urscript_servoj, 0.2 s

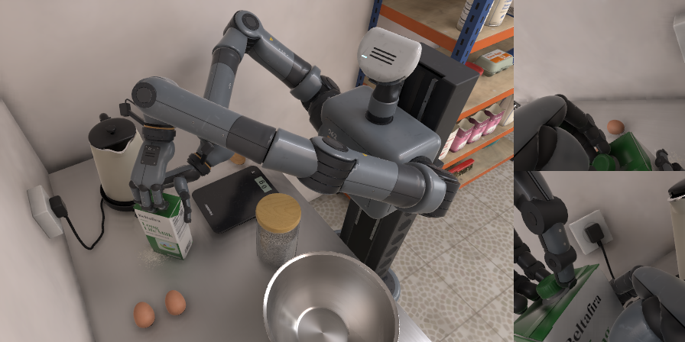R joints -52 143 63 112 -132 38 -19, 613 -89 127, 55 69 -47, 77 -63 -1, 93, tips 16 -13 121, 28 100 125, 6 93 126, -17 94 121. L joints 121 13 -80 32 -103 107 -98, 622 -75 212, 0 1 -100, -69 -73 0, 20, tips 17 -25 123, 25 -61 124, 6 -62 125, -13 -56 121. Torso joints 536. Camera 681 470 830, -34 -59 -73, -86 51 -1
servoj([-0.9051, 2.4991, 1.0993, 1.9559, -2.3039, 0.6612, -0.3253]) # right
rq_move(8) # right
set_thumb([0.016, -0.013, 0.121]) # right
set_index([0.028, 0.100, 0.125]) # right
set_middle([0.006, 0.093, 0.126]) # right
set_ring([-0.017, 0.094, 0.121]) # right
servoj([2.1156, 0.2250, -1.4046, 0.5591, -1.8008, 1.8606, -1.7030]) # left
rq_move(201) # left
set_thumb([0.017, -0.025, 0.123]) # left
set_index([0.025, -0.061, 0.124]) # left
set_middle([0.006, -0.062, 0.125]) # left
set_ring([-0.013, -0.056, 0.121]) # left
set_torso([0.536])

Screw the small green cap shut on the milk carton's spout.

servoj([-0.9071, 2.5046, 1.1002, 1.9545, -2.3110, 0.6656, -0.3205]) # right
rq_move(49) # right
set_thumb([0.016, 0.002, 0.124]) # right
set_index([0.029, 0.092, 0.127]) # right
set_middle([0.005, 0.092, 0.126]) # right
servoj([2.1152, 0.2242, -1.4048, 0.5565, -1.8011, 1.8600, -1.7045]) # left
rq_move(241) # left
set_thumb([0.018, -0.033, 0.122]) # left
set_index([0.025, -0.055, 0.123]) # left
set_middle([0.006, -0.058, 0.124]) # left
set_ring([-0.013, -0.055, 0.121]) # left
